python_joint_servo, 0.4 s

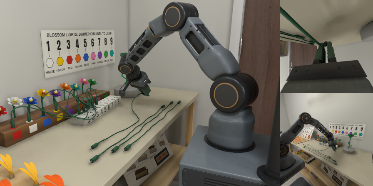R joints 23 37 94 -47 61 -60, 466 -298 68, -27 -58 -77, 91 -43 0, 10. Torso joints 391. Base. Camera 51 790 366, 37 -89 -25, -92 -38 0
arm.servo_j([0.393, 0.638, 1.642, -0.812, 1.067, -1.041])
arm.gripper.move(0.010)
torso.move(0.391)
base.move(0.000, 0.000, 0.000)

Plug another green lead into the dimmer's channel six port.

arm.servo_j([0.413, 0.668, 1.406, -0.255, 1.184, -1.038])
arm.gripper.move(0.000)
